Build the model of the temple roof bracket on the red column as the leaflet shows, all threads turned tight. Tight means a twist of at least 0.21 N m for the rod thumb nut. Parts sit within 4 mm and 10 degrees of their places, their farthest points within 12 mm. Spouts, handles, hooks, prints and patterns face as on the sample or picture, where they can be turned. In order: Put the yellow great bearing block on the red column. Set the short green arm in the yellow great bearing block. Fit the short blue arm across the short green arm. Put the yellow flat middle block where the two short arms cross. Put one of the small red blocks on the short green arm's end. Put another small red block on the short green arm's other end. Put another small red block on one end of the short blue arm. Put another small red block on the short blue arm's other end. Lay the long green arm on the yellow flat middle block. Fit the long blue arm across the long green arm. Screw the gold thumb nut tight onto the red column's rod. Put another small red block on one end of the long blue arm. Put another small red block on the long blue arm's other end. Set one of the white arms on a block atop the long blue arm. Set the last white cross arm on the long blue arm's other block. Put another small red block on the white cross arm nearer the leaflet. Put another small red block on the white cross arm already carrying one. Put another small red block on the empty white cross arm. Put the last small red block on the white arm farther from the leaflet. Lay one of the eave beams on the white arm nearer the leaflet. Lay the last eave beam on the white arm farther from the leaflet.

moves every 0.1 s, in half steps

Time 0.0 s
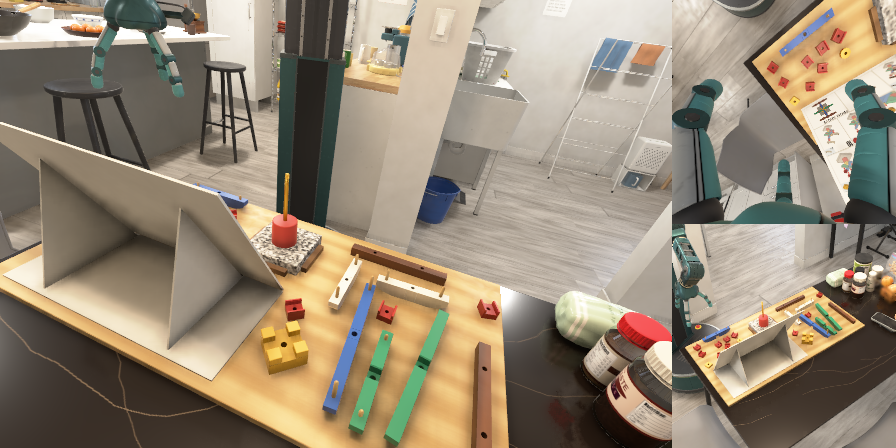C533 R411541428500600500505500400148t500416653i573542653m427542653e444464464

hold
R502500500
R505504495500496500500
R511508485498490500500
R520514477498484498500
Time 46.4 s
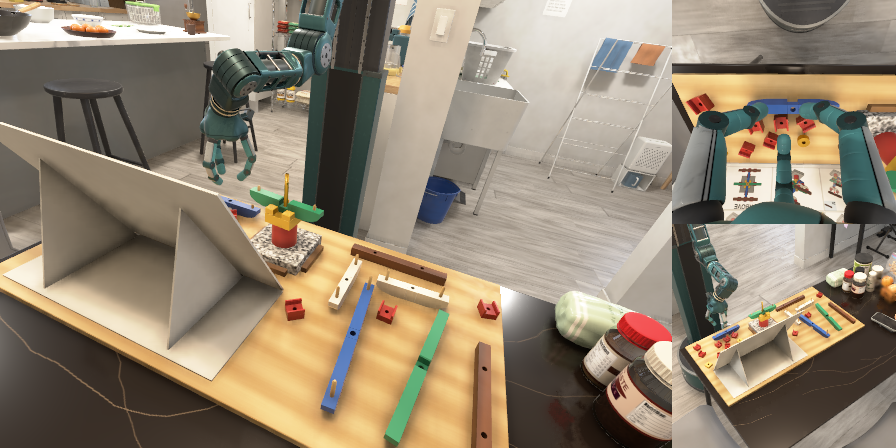C533 R450588426499600501562501422043t500470653i526515652m474515653e489523471

R566524465
R548516475
R529510485
hold
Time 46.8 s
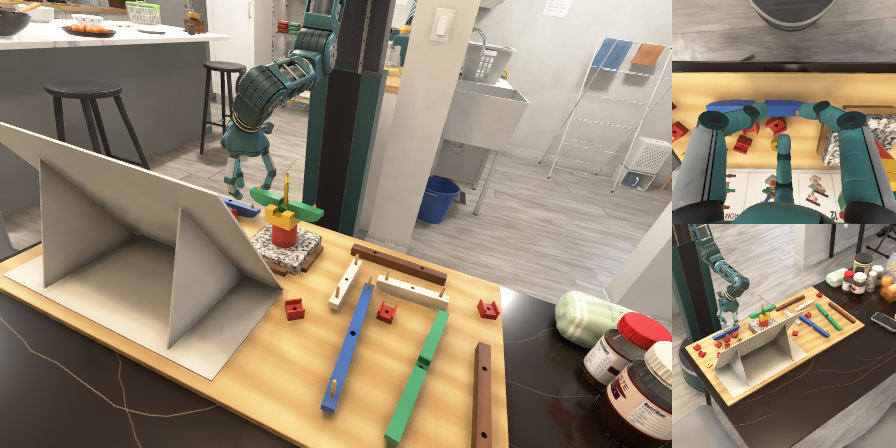C533 R461592420499600501562501422043t500470653i526515652m474515653e492522468

hold
hold
R498518501
R498534501499500498500
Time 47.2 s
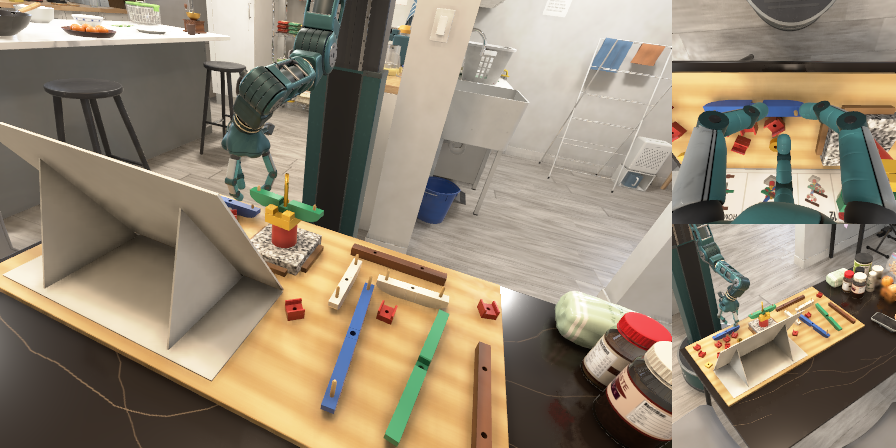C533 R461593420500600500562501422043t500470653i526515652m474515653e492522467

R500540500
R499532498
R500526500
R500520500
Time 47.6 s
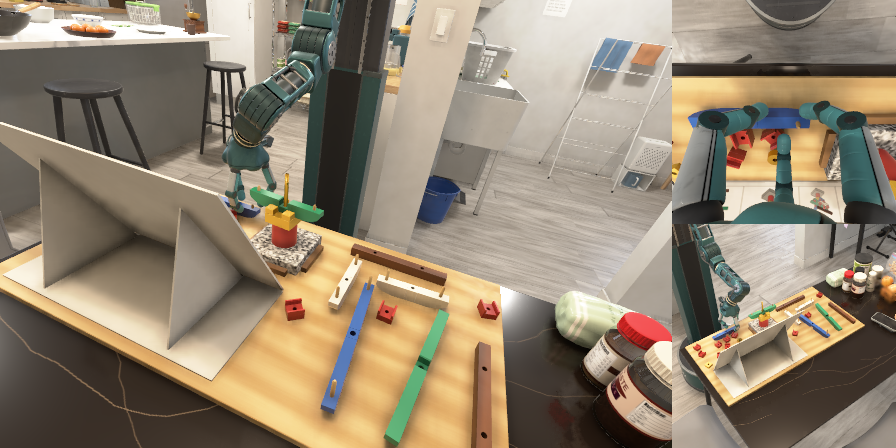C533 R461600420500600500562500422043t500470653i526515652m474515653e491521465

R499514498
R499510496
hold
hold
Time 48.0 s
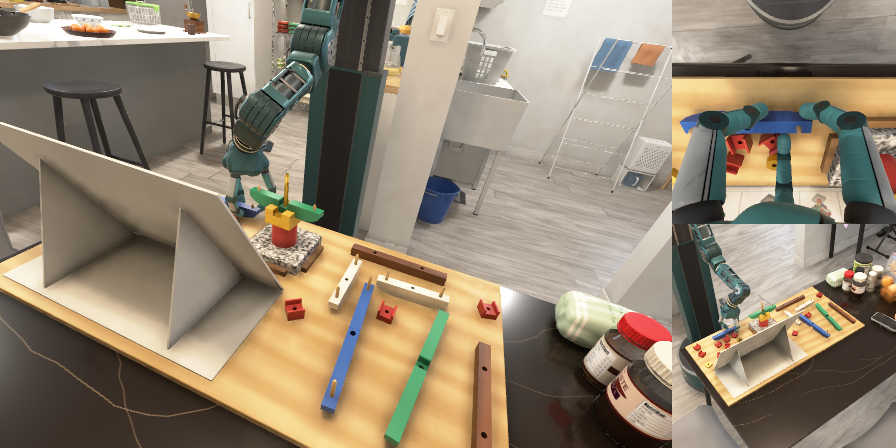C533 R461603419500600500562500422043t500470653i526515652m474515653e491520464

hold
Rt500501500
Rt500507500i495497500m505497500
Rt500512500i490494500m510494500
Rt500504499i496498499m504497499
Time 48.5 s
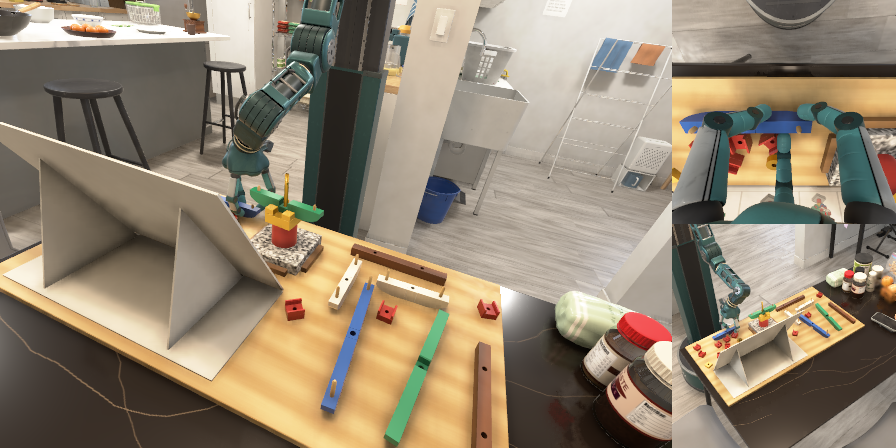C533 R461603419500600500562500422033t500476653i522513652m478512653e491520464

Rt500508497i490494496m510494496
Rt500512495i486492493m515491493
hold
Rm514492493
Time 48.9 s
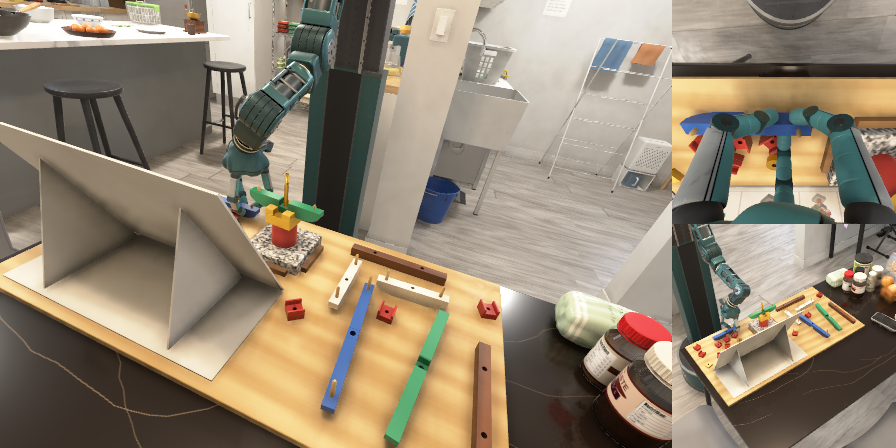C533 R461603419500600500562500422019t500484650i513508649m481511652e491521464

Rt500506497i491495496m516491492
hold
Rt500506497
Ri491495495m517490491
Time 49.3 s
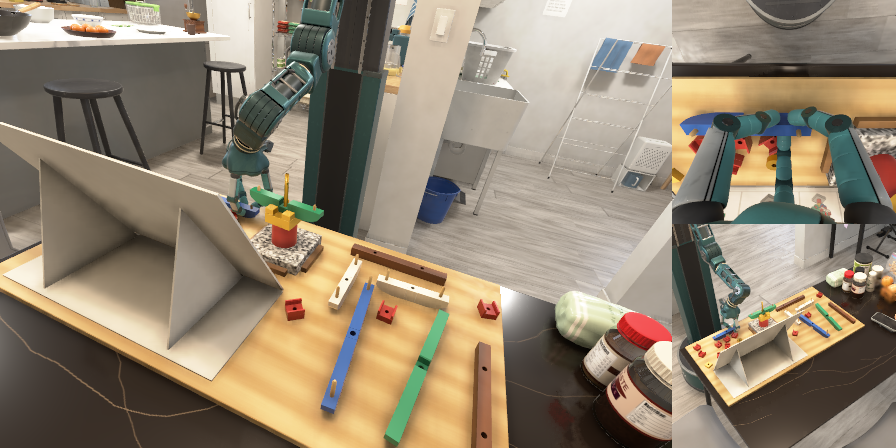C533 R461603419500600500562500422017t500485650i512507650m481511652e491521464

R499490498t500506497
R499474498
R505452497500490500500
R516434492499476498500
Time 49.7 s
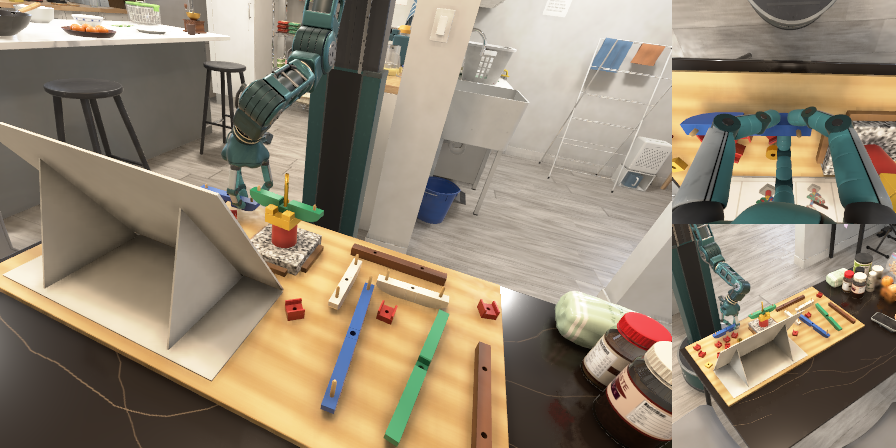C533 R462596419500600500565500424017t500486650i512507649m481511652e492521466

R526422482499458498500
R536422475498444497500
R542426469498434497500
R544432468498432497500
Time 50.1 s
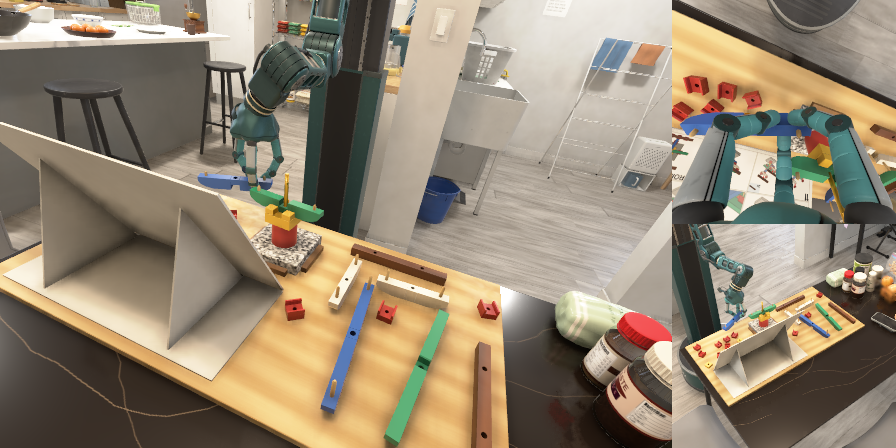C533 R469580413503600499590497456017t500486650i512507649m481511652e496524471

R544436468496432498500
R543440471495432496500
R545440470495432496500
R545440470495432496500
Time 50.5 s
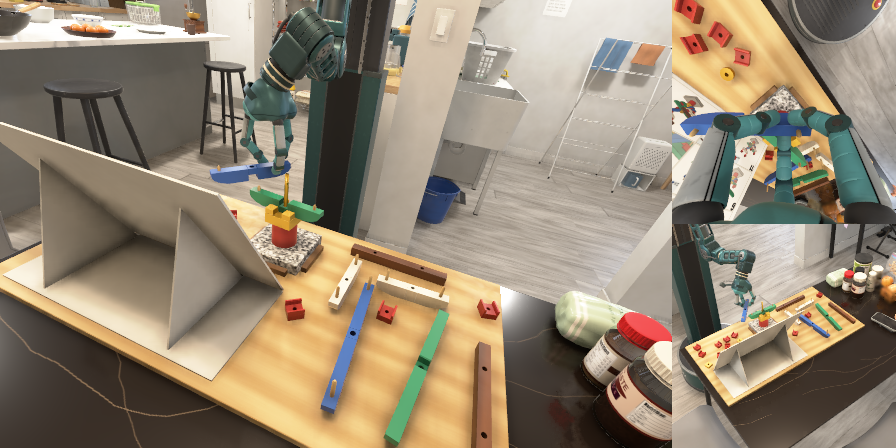C533 R478568407506600498600494502017t500486650i512507649m481511652e499525473

R544442468493434497500
R542446469493436497500
R540452473494442499500
R533460478494450499500
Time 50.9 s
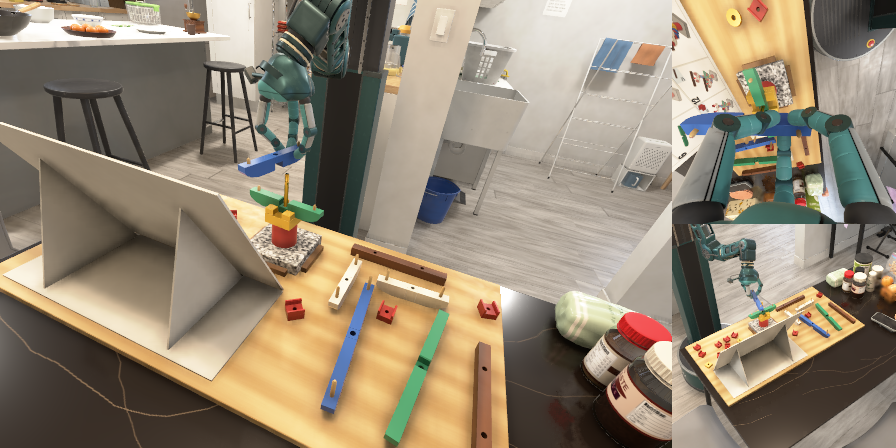C533 R487557401508600497589494545017t500486650i512507649m481511652e501524472

R522478483494462499500
R514498488496478498500
R507508496499490498500
hold
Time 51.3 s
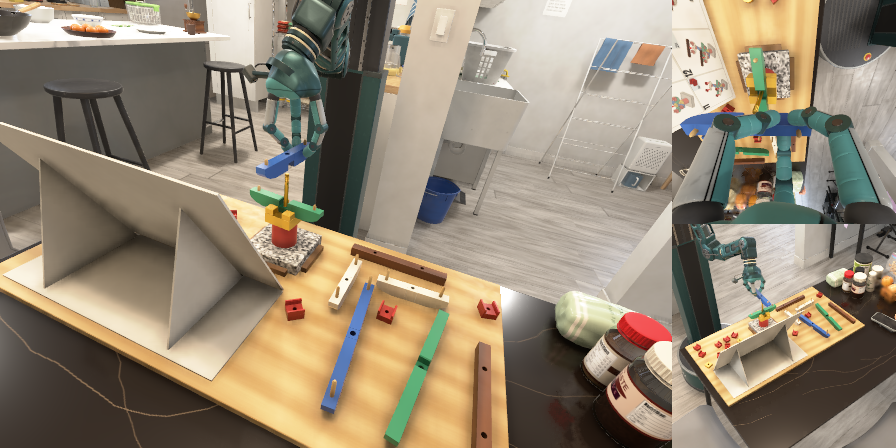C533 R490556399509599496582494558017t500486650i512507649m481511652e501524472

hold
hold
hold
R500506500498500501500
R502512499499500503500
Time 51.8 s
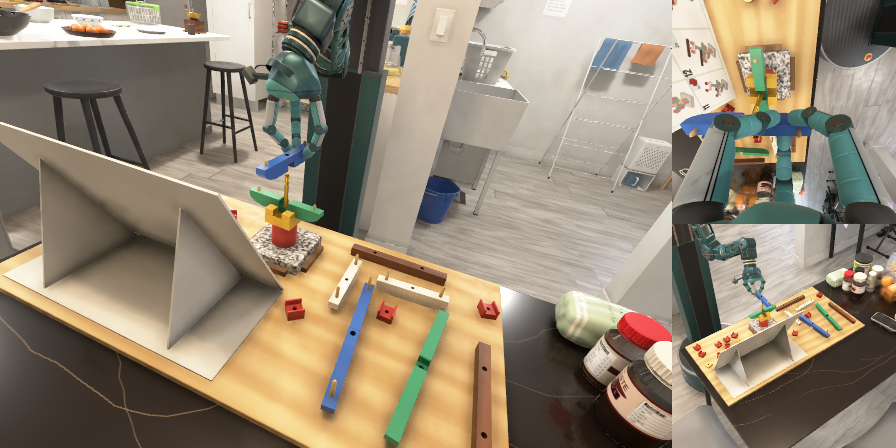C533 R490557399509600496582495558017t500486650i512507649m481511652e501525472

R503522501501502504500
R502526499501502504500
R501526502
R500520500
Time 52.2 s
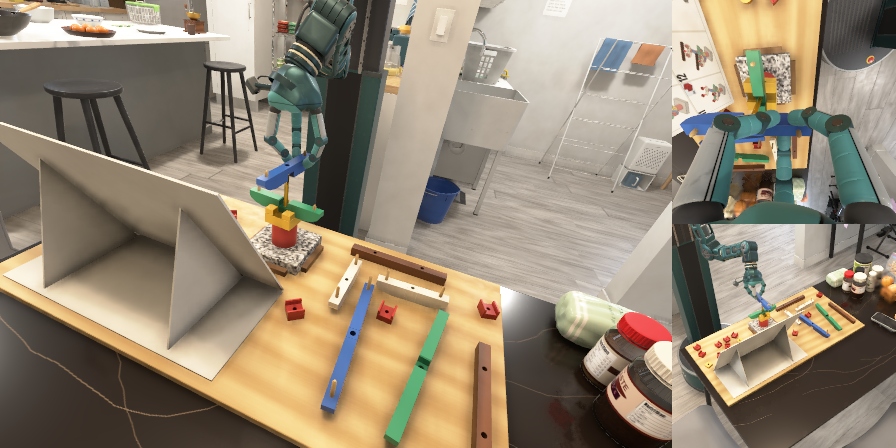C533 R490562399507600496582497557017t500486650i512507649m481511652e502525474

R500516500
R500510500
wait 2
R500500500
hold
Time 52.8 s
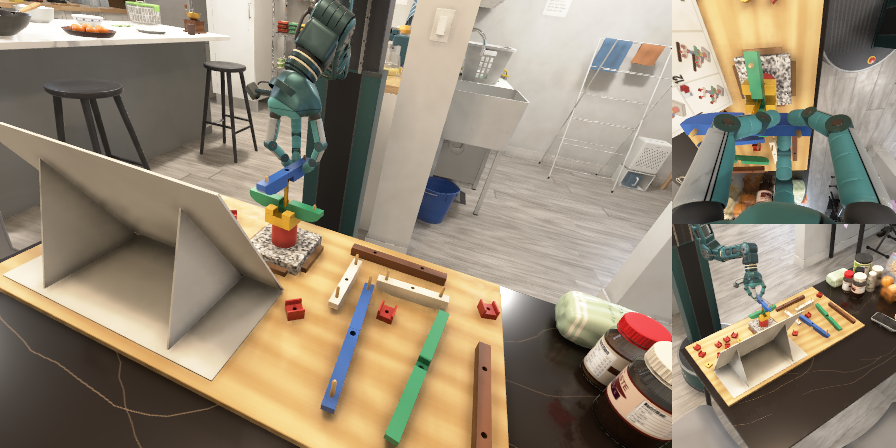C533 R490564399507600496582497557017t500486650i512507649m481511652e502525474

hold
R500506500
R500512500503500501500
R500520500
R499524498503500501500
